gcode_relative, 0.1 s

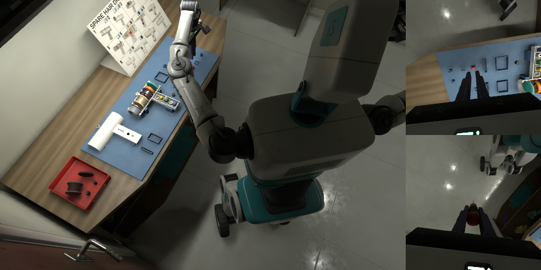R 331 -359 290, 0 0 -100, 20 98 0, 29. L 639 244 114, 0 0 -100, -79 61 0, 14. Base. Camera -255 363 1091, 43 -8 -90, -19 -98 0

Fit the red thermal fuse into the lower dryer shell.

T1 G91 G1 X0.0 Y0.0 Z0.0 A0.0 B0.0 C0.0 S0.2
T2 G91 G1 X0.0 Y0.0 Z0.0 A0.0 B0.0 C0.0 S26.0
